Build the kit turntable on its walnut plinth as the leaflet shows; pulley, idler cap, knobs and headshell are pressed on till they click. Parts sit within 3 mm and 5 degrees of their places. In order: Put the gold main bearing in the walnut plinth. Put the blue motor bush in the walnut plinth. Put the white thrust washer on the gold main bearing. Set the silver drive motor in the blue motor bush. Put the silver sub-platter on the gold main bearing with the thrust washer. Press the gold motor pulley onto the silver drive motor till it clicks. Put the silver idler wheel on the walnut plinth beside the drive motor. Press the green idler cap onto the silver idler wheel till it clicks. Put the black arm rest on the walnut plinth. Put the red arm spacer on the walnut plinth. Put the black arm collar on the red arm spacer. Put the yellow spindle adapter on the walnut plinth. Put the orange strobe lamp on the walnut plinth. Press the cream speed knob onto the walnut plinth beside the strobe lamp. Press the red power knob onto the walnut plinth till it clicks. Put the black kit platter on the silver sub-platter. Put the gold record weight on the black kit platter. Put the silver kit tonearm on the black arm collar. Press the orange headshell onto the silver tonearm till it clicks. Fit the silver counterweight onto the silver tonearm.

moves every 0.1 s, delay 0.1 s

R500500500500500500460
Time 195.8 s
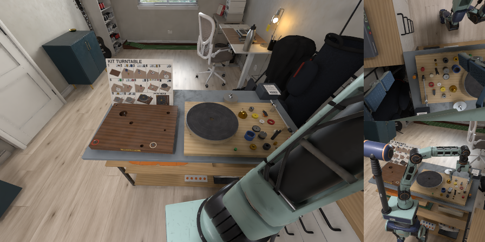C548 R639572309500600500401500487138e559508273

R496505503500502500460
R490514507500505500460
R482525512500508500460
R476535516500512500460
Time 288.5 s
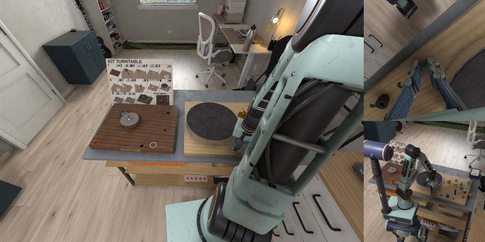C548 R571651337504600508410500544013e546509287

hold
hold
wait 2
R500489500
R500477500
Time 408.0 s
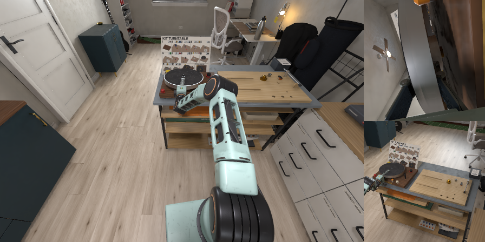C548 R505638466506498600499600502017e537576347

hold
R501496499500500500515
R501496499500500500509
hold
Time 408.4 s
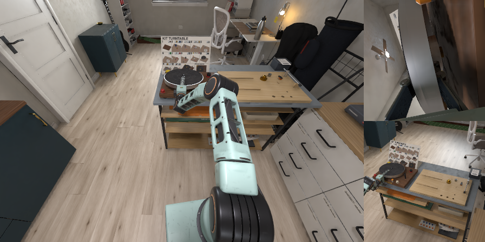C548 R505637466506500600499600500022e537575347

hold
R499501499502500499510
R499498498
R500495498
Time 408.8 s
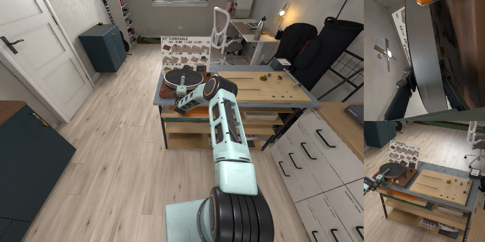C548 R505637466507497600500600503035e537576347

R501495498500500500500
R501494498
R500493497503500500505
R500492495507500499500
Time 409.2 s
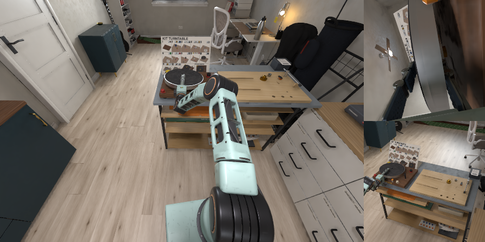C548 R506635465506495600499600505046e537575347

R500494494509501499500
R500495493508501499500
R500496493508500499500e500512501
R500495493508500499500e501512501
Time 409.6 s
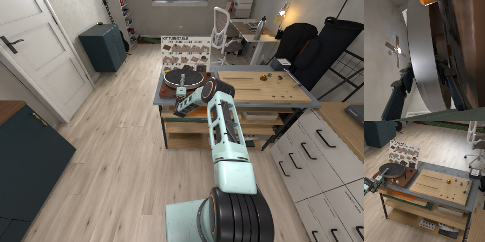C548 R505635463507485599500599515046e536579347

R500496493506500500505
R500496493504500500500
R500498492502500499497
R499498493501500499500
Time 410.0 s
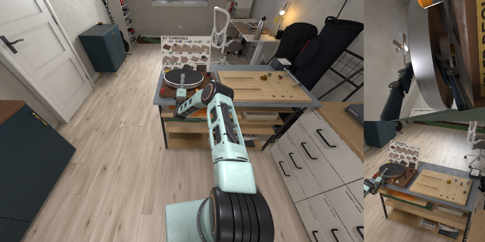C548 R505633461506478597500597522053e536582348

R499497493501498500500
R499498493500497500500
R498499493499496500500
R497500494497492500500
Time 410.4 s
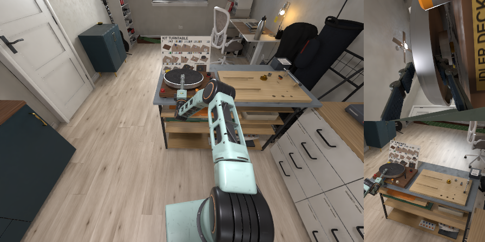C548 R505634459503478597500598522050e537581348

R495502495495488499500
R496502496494487499500
R497504495493488499500
R497505494492488499500
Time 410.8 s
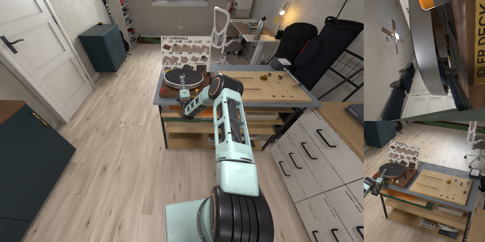C548 R503634457486485598497599515049e541575347

R498505494491488498500
R498505494490488497500
R499504494490488496500
R500504494490490496500e514481491
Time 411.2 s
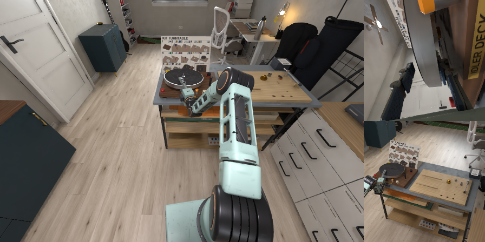C548 R502636455469497595499600502049e547568344

R501504493490493497500
R502502493492497497500
R503501493494500497500
R503500493495500498500
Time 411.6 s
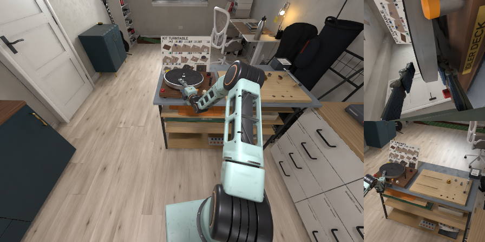C548 R502638453461510592504599491049e551561341

R503500494495500498500
R503500494494500497500
R501500494493500496500
R502500494492500497500
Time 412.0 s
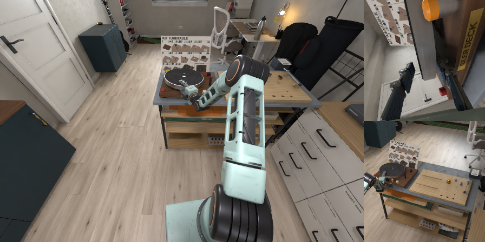C548 R503639450462520590508598481049e550554338

R502500493493500497500
R503500494494500497500
R502500494494500497500
R503500494495501498500
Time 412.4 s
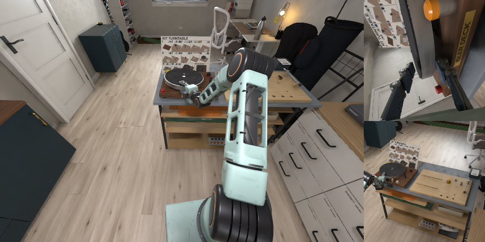C548 R504639448462529588511596473048e549550336

R503500494
R503500494498500499500
R503499495
R502498495
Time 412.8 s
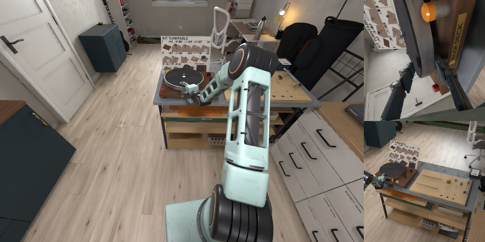C548 R505639446463534587513594469049e549547334

R502499494
R502499496
R501499498
hold
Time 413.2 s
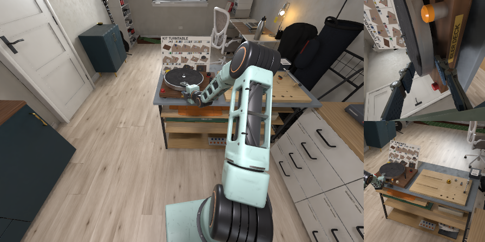C548 R506639444463534587513594469048e549545333

hold
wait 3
R500501501
R499502501
R499502501
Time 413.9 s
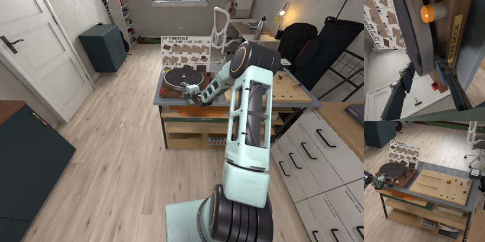C548 R506639444463534587513594469049e549545333

hold
hold
R504496491
R508490481500500500495
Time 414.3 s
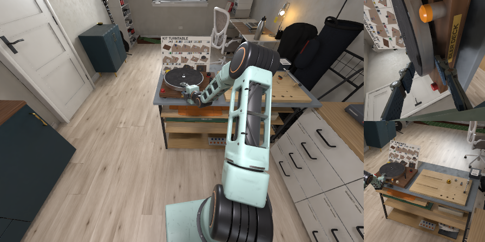C548 R506639444463534587513594469048e549546334

R511481475
R511473475e507472475
R509463476500500500500e505467469
R508458478e502465465
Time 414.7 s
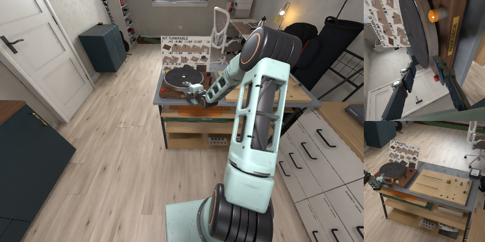C548 R511629433464534587513594469044e551536326

R506464484500500500500e500473470
R504476490e500482479
R502489495
R500496498
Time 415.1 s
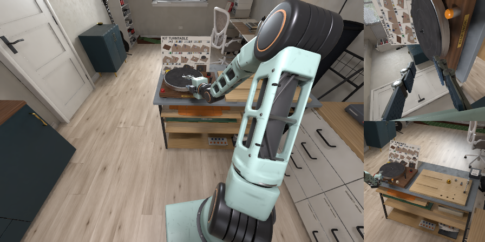C548 R513616427464534587513594469044e551524314

hold
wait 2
R503501501499501500500
R509504501496503501500
R517508501493506503500
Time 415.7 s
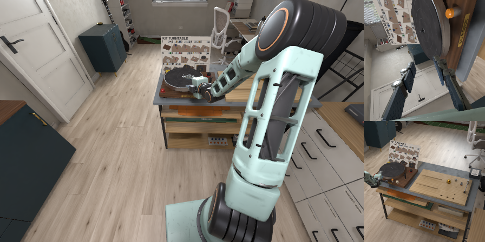C548 R513616427464534587513594468044e552523313

R527511501489510504500
R535514500486514505500e497495494
R542515498484518507500e495494493
R549516493481522509500e496493492
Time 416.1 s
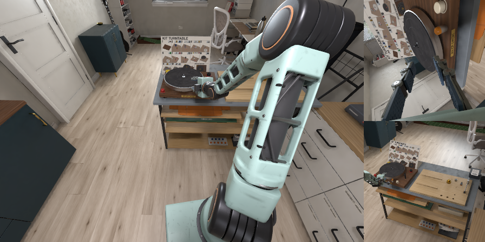C548 R526621427476548585499587451044e551522310

R555516487479526511500e496492490
R558513481479530513500e496492490
R557510474479533514500
R556507466479536515500
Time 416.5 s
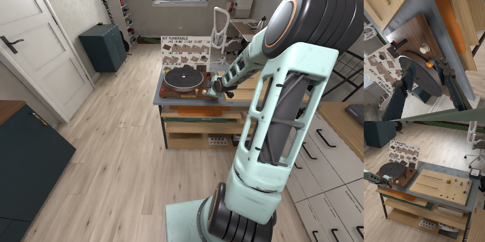C548 R547627422495567574467569436044e551519307

R549504460480538515500
R542501456481539515500e493493490
R533497453482539515500e497494490
R526494452483539515500e497495491
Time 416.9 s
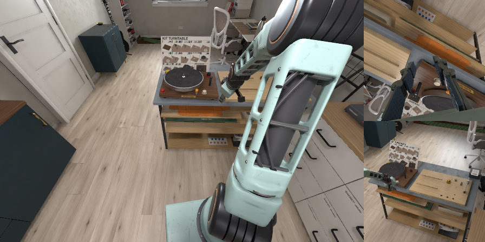C548 R569629405511587549421538452044e549516302

R516490453484537514500
R509488456485534512500
R504486461487530511500
R500486466489526510500
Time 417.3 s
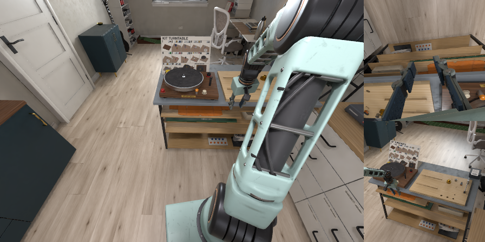C548 R577625385511597521401511498044e548513297

R498487472490522508500
R497489478491517506500
R497491485494512504500
R497494491496507502500
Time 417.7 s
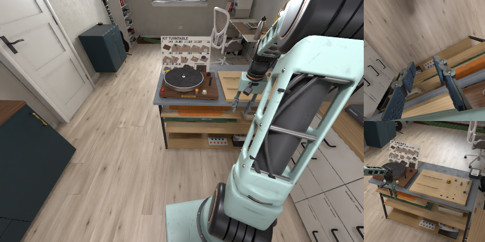C548 R576619372502600504405501530044e547512295

R498498496498503501500
hold
hold
hold
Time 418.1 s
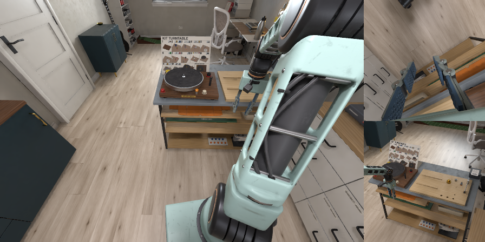C548 R576617370500600501407500537044e547512294

hold
B501499500
B504496500
B507492500
B510489500
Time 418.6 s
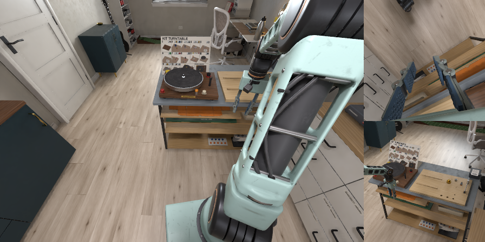C548 R576617370500600501407500537044e547512294

B513486500
B516483500
B519480500
B521477500
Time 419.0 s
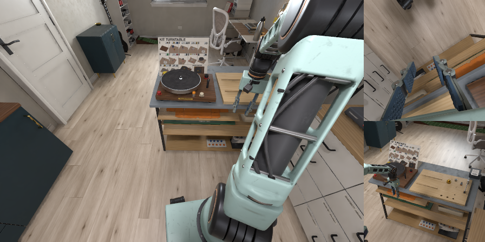C548 R576617370500600501407500537044e546512293

B523474500
B526472500
B528470500
B530468500
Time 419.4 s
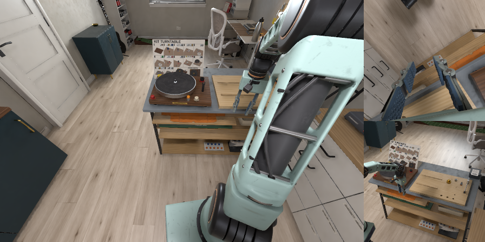C548 R576617370500600501407500537044e546512293

B532466500
B533464500
B534463500
B535462500
